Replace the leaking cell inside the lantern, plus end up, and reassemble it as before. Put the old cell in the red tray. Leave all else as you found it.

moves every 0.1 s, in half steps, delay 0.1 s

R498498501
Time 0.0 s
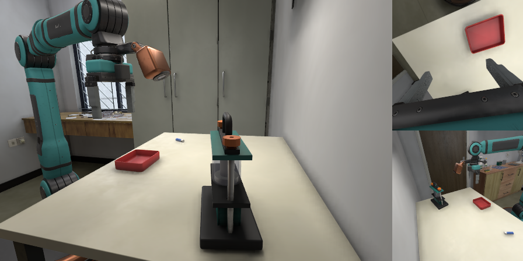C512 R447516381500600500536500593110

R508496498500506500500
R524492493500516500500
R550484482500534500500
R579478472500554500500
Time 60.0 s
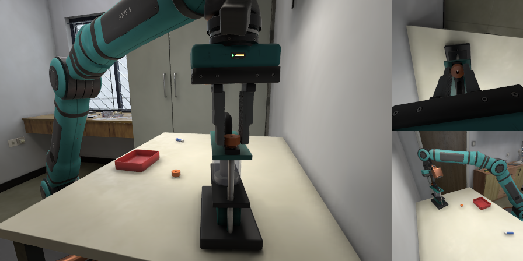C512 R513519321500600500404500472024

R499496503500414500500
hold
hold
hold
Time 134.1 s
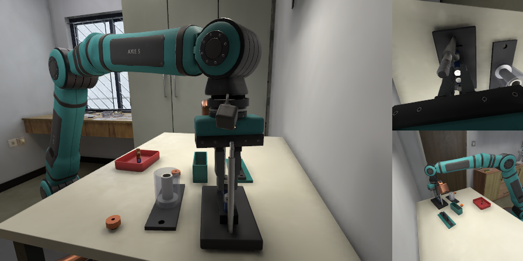C512 R513545335500600499400500493012

R499514503
R499510503
hold
hold
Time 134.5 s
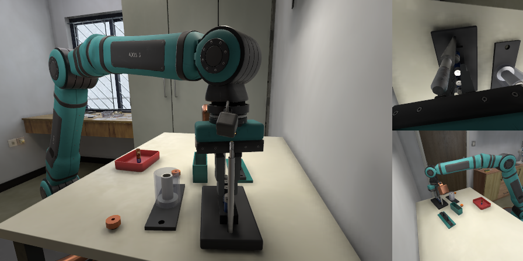C512 R513547335500600499400500493012

hold
R498500501500500500512
hold
hold
hold
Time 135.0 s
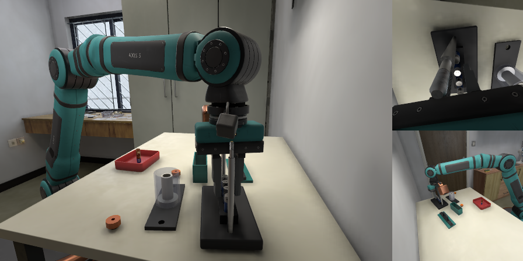C512 R513548335500600499400500493024

R498488504
R499472503
R498456504
R493450504
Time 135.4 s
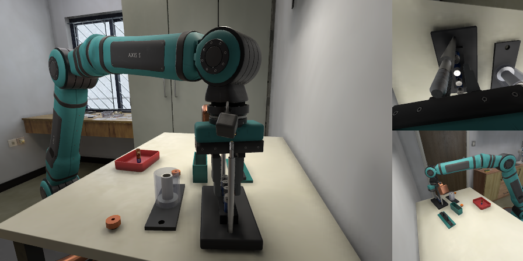C512 R513546335500600500400500493024

R478452506500502500500
R452458512
R424464524500504500500
R399468545500506500500
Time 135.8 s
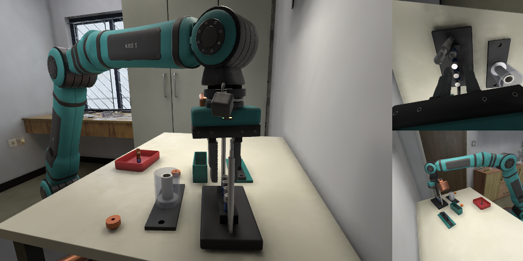C512 R509540336500600500400500494024

R390474569500506500500
R396480596500506500500
R415486615500506500500
R441492632500506500500
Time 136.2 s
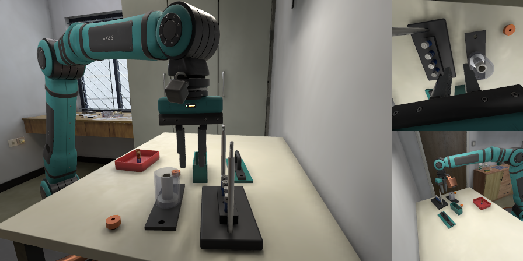C512 R494536346500600500400500497024

R472498642501506502529
R504506644501506502500
R533512639501506502500
R557520624500506500500
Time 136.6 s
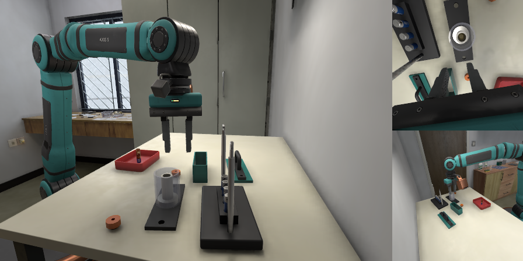C512 R490536367500600499400500500053

R564524601502506499500
R560526574
R545520545
R526510524
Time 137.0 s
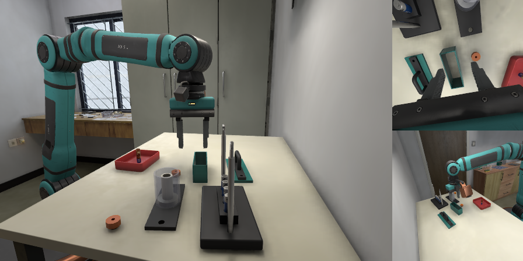C512 R499540382500600500400500503053

hold
hold
hold
hold
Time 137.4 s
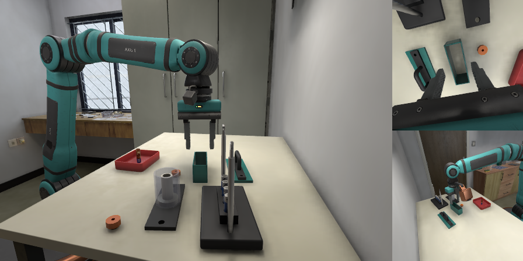C512 R502541384500600500400500503053

hold
hold
R499498498
hold
hold
R498498501
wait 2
R497510506
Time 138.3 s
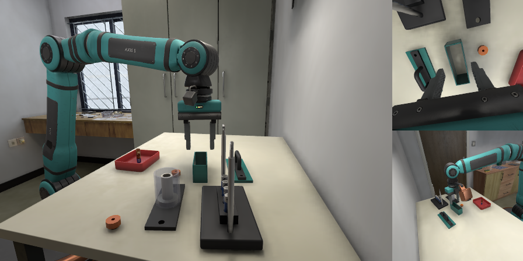C512 R502541384500600500400500503053

R497524511
R498538513
R499544510
R499542505
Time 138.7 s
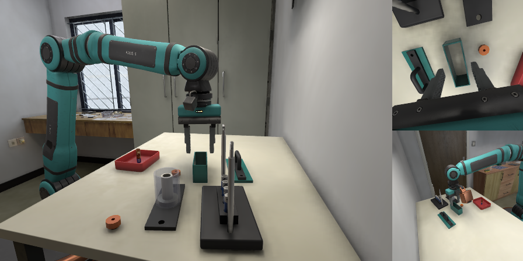C512 R502545385500600500400500503053

R498538504
R498524501
hold
hold
